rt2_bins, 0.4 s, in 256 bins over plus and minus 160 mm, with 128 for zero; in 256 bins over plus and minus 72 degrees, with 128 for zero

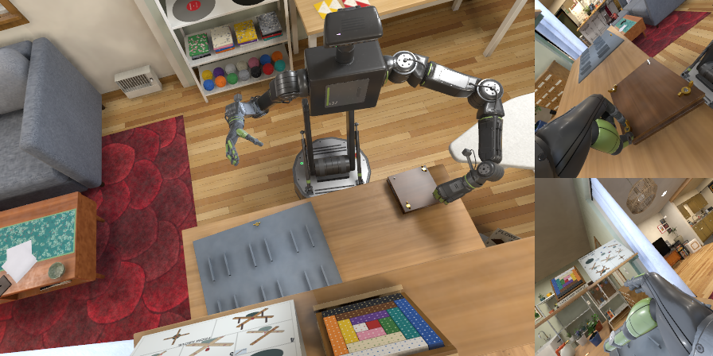R 316 -397 1211, 79 61 -8, 60 -73 32, 96, tips 15 -12 123, 21 106 124, 4 106 125, -13 107 122, -28 104 102. L 481 335 910, 1 1 -100, -17 98 0, 4, tips 16 -34 124, 15 -61 126, 6 -43 69, -10 -41 61, -22 -40 56. Base. Camera 893 -239 2226, -41 -9 -91, 9 99 -14

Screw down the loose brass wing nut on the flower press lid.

0 129 128 128 128 128 128 0 128 128 128 128 128 128 128 128 128 128 128 128 128 128 128 129 128 129 128 129 60 244 128 128 128 128 127 128 128 128 130 128 129 129 128 128 129 128 128 128
